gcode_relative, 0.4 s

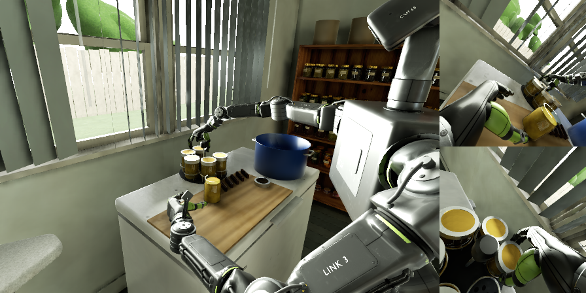R 628 -538 102, 3 0 -100, 100 4 3, 70, tips 16 4 124, 24 89 125, 6 89 126, -10 43 56, -22 42 51. L 534 -117 70, -26 -94 -21, -96 27 0, 88, tips 15 6 124, 20 -95 127, 4 -100 125, -12 -100 122, -27 -98 106. Base. Camera 309 562 527, 18 -92 -34, -98 -20 4

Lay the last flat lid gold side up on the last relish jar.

T1 G91 G1 X-0.6 Y-0.3 Z-1.1 A0.0 B0.0 C0.0 S78.0
T1 M100 (thumb) -1.1 -2.3 0.0
T1 M100 (index) 0.3 1.8 0.1
T1 M100 (middle) 0.0 1.5 0.1
T1 M100 (ring) 0.4 -3.7 6.5
T1 M100 (little) 0.4 -1.8 5.3
T2 G91 G1 X0.0 Y0.0 Z0.0 A0.0 B0.0 C0.0 S88.8
